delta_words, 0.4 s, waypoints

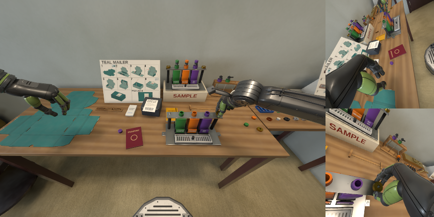R 288 392 388, -1 100 0, 37 0 93, 20, tips 14 29 124, 25 64 126, 5 64 125, -10 41 57, -22 41 51. L -398 293 295, 0 100 0, -88 0 -47, 14, tips 15 -32 124, 23 -61 126, 7 -61 125, -10 -40 66, -21 -39 59. Base. Head 0 43. Camera 531, 0 68 73, 100 0 0

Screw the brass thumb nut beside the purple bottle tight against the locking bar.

R left 2 tipnear 1 cw 50 close 14t506526490i497485495m500489496r500502499l500499500 L left 1 open 1t500500500i500499500m500499499r500500500l500500500 B500500500 E500500
